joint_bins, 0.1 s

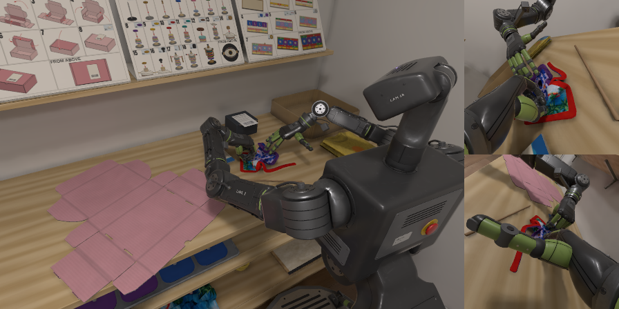R joints 63 33 -56 85 90 -69 -37, 531 -75 791, 3 11 -99, 22 97 11, 96, tips 122 4 33, 22 113 121, 4 125 121, -13 114 119, -33 115 94. L joints 61 14 -35 50 89 -91 -77, 569 74 767, -4 -26 -97, 14 96 -26, 0, tips 15 -38 124, 21 -47 114, 4 -44 115, -10 -38 58, -21 -38 55. Torso joints 264. Base. Camera -291 546 1466, 75 -34 -57, -40 -91 2

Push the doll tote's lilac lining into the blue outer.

129 125 127 126 126 128 130 255 128 128 128 128 128 128 128 128 128 128 128 128 128 128 128 128 128 128 128 128 128 128 0 128 128 128 128 128 128 128 128 128 128 128 128 128 128 128 128 128 128 128
